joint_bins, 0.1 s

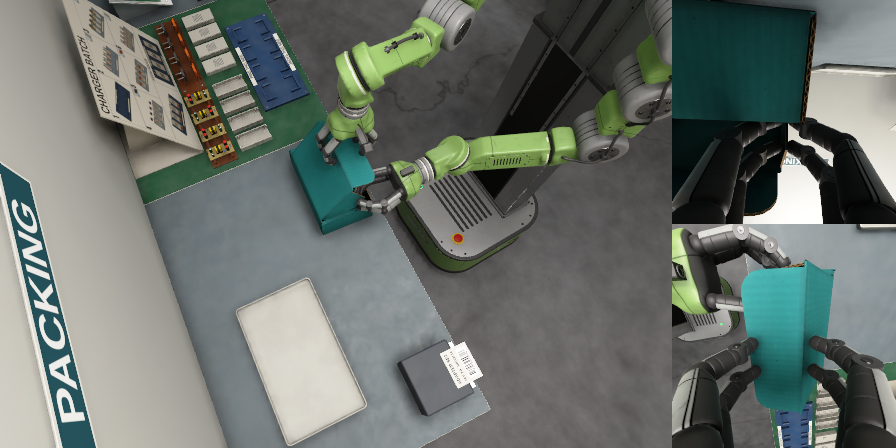R joints -19 2 57 58 55 -146 83, 541 -52 999, 11 -2 -99, 99 -12 11, 56, tips 18 -36 146, 18 36 146, -18 36 146, -18 -36 146. L joints -31 -11 -1 92 -97 -32 29, 555 43 923, 100 -8 -5, 8 100 -3, 4, tips 18 11 146, 18 -9 146, -18 -10 146, -18 10 147. Torso joints 779. Base. Camera 804 392 1886, -17 -32 -93, -87 50 -2

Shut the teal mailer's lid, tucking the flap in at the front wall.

128 129 127 128 127 130 127 113 128 128 128 128 128 128 128 128 128 128 128 128 130 115 137 137 157 138 85 42 128 131 128 128 125 128 128 126 128 128 131 128 128 128 128 128
